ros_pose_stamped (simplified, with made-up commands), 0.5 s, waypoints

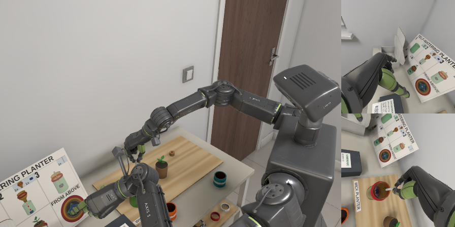R 582 98 239, 3 -7 -100, 87 49 -1, 0, tips 16 36 125, 17 55 126, 6 44 69, -10 41 61, -21 40 55. L 570 371 277, 69 -18 -70, -24 -97 1, 72, tips 15 12 123, 15 -106 124, 6 -44 75, -10 -40 66, -21 -39 60. Base. Camera 58 805 982, 40 -76 -52, -88 -47 1
right_pose: {position: {x: 0.5822, y: 0.0981, z: 0.2385}, orientation: {x: 0.505, y: 0.862, z: -0.023, w: 0.033}}
right_gripper: {position: 0.0000}
right_thumb: {thumb_x: 0.0162, thumb_y: 0.0365, thumb_z: 0.1250}
right_index: {index_x: 0.0167, index_y: 0.0551, index_z: 0.1259}
right_middle: {middle_x: 0.0062, middle_y: 0.0436, middle_z: 0.0687}
right_ring: {ring_x: -0.0096, ring_y: 0.0413, ring_z: 0.0608}
right_little: {little_x: -0.0213, little_y: 0.0404, little_z: 0.0548}
left_pose: {position: {x: 0.5697, y: 0.3709, z: 0.2773}, orientation: {x: 0.917, y: -0.109, z: 0.381, w: 0.051}}
left_gripper: {position: 0.0716}
left_thumb: {thumb_x: 0.0149, thumb_y: 0.0120, thumb_z: 0.1231}
left_index: {index_x: 0.0153, index_y: -0.1056, index_z: 0.1237}
left_middle: {middle_x: 0.0060, middle_y: -0.0436, middle_z: 0.0745}
left_ring: {ring_x: -0.0097, ring_y: -0.0402, ring_z: 0.0658}
left_little: {little_x: -0.0214, little_y: -0.0387, little_z: 0.0597}
base: {forward: 0.0000, left: 0.0000, turn_left: 0.000}

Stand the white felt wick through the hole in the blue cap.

right_pose: {position: {x: 0.5821, y: 0.1048, z: 0.2329}, orientation: {x: 0.493, y: 0.869, z: -0.019, w: 0.031}}
right_thumb: {thumb_x: 0.0173, thumb_y: 0.0426, thumb_z: 0.1235}
right_index: {index_x: 0.0175, index_y: 0.0490, index_z: 0.1239}
right_middle: {middle_x: 0.0062, middle_y: 0.0435, middle_z: 0.0693}
right_ring: {ring_x: -0.0096, ring_y: 0.0414, ring_z: 0.0607}
right_little: {little_x: -0.0210, little_y: 0.0404, little_z: 0.0547}
left_pose: {position: {x: 0.5696, y: 0.3703, z: 0.2776}, orientation: {x: 0.917, y: -0.109, z: 0.381, w: 0.050}}
left_gripper: {position: 0.0712}
left_thumb: {thumb_x: 0.0150, thumb_y: 0.0121, thumb_z: 0.1232}
left_index: {index_x: 0.0158, index_y: -0.1055, index_z: 0.1235}
left_middle: {middle_x: 0.0058, middle_y: -0.0435, middle_z: 0.0751}
left_ring: {ring_x: -0.0098, ring_y: -0.0400, ring_z: 0.0653}
left_little: {little_x: -0.0212, little_y: -0.0386, little_z: 0.0597}
